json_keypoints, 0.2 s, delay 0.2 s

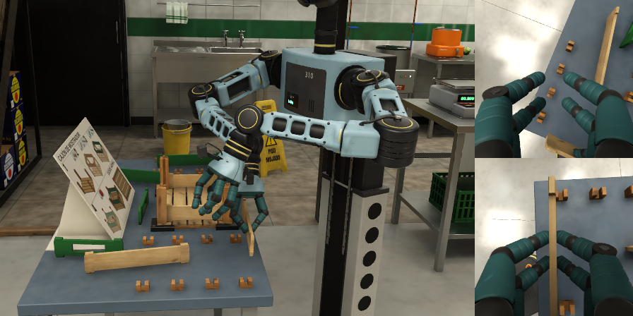R 396 189 98, 20 46 -86, 91 -42 -1, 1, tips 19 -9 129, 19 8 129, -19 8 129, -19 -9 129. L 544 250 201, 50 -1 -87, -1 -100 0, 21, tips 19 19 131, 19 -18 131, -19 -18 131, -19 18 131. Base. Camera 1007 1228 665, -46 -83 -30, -88 48 2
{"right": {"points": [372.1, 133.5, 201.3, 387.0, 193.1, 97.6, 406.0, 184.3, 97.4], "thumb": [18.6, -9.4, 128.6], "index": [18.6, 7.8, 128.8], "middle": [-18.6, 8.5, 129.0], "ring": [-18.6, -8.7, 129.1]}, "left": {"points": [484.0, 251.4, 305.0, 543.4, 230.0, 200.9, 543.9, 270.7, 200.8], "thumb": [18.7, 18.7, 131.2], "index": [18.6, -18.1, 130.9], "middle": [-18.6, -18.2, 131.0], "ring": [-18.6, 18.4, 130.8]}, "base": [0.0, 0.0, 0.000]}

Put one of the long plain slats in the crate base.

{"right": {"points": [376.4, 116.5, 262.2, 391.1, 176.1, 158.7, 409.3, 167.8, 158.4], "thumb": [18.6, 15.9, 112.5], "index": [18.6, -28.8, 99.2], "middle": [-18.6, -29.1, 98.4], "ring": [-18.6, 29.2, 97.6]}, "left": {"points": [483.9, 251.3, 305.1, 543.3, 229.9, 201.0, 543.8, 270.6, 200.9], "index": [18.6, -18.3, 130.3], "middle": [-18.6, -18.1, 131.1], "ring": [-18.6, 18.4, 130.5]}, "base": [-0.1, 0.0, 0.000]}
